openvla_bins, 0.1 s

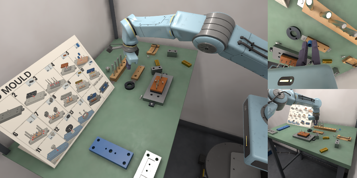R -30 -122 806, -10 72 68, -30 -68 67, 13. Camera 570, -6 -70 -71

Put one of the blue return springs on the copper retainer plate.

142 131 117 127 114 111 0
